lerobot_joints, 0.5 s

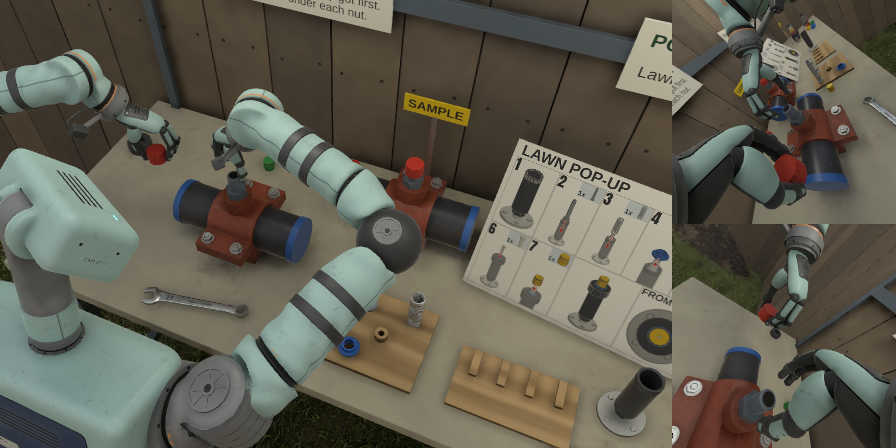R joints 114 55 -71 100 120 -71 34, 522 1 215, 0 0 -100, 50 86 0, 50, tips 12 8 104, 20 71 105, 6 71 105. L joints 103 80 -63 113 131 -75 21, 496 147 215, 0 1 -100, -51 86 0, 27, tips 13 -18 104, 20 -58 106, 6 -58 105. Torso joints 151. Base. Camera -129 -495 1018, 58 26 -77, 40 -92 -1
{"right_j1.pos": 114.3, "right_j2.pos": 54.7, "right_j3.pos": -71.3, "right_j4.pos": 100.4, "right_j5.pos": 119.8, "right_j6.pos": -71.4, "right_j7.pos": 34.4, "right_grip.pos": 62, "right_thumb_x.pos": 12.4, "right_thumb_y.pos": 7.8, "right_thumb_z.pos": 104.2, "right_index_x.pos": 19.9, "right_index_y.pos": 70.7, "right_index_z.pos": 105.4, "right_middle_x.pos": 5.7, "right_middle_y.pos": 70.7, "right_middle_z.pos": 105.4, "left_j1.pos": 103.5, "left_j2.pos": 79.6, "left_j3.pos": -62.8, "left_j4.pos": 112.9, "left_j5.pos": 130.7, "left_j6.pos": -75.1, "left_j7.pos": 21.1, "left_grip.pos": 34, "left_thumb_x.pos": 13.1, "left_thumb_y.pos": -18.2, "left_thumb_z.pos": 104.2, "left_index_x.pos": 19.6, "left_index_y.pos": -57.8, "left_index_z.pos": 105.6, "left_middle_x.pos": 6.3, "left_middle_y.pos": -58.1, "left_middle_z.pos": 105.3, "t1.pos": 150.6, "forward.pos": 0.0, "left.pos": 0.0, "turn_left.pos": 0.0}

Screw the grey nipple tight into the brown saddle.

{"right_j1.pos": 111.7, "right_j2.pos": 67.8, "right_j3.pos": -67.8, "right_j4.pos": 103.2, "right_j5.pos": 129.6, "right_j6.pos": -76.0, "right_j7.pos": 25.2, "right_grip.pos": 62, "right_thumb_x.pos": 12.1, "right_thumb_y.pos": 7.3, "right_thumb_z.pos": 104.0, "right_index_x.pos": 19.7, "right_index_y.pos": 70.5, "right_index_z.pos": 105.3, "right_middle_x.pos": 5.7, "right_middle_y.pos": 70.5, "right_middle_z.pos": 105.4, "left_j1.pos": 112.1, "left_j2.pos": 61.2, "left_j3.pos": -65.9, "left_j4.pos": 102.9, "left_j5.pos": 125.5, "left_j6.pos": -77.3, "left_j7.pos": 32.3, "left_grip.pos": 15, "left_thumb_x.pos": 15.2, "left_thumb_y.pos": -39.3, "left_thumb_z.pos": 98.1, "left_index_x.pos": 18.1, "left_index_y.pos": -46.6, "left_index_z.pos": 102.6, "left_middle_x.pos": 5.9, "left_middle_y.pos": -48.6, "left_middle_z.pos": 102.0, "t1.pos": 153.8, "forward.pos": -0.1, "left.pos": 0.1, "turn_left.pos": 0.0}
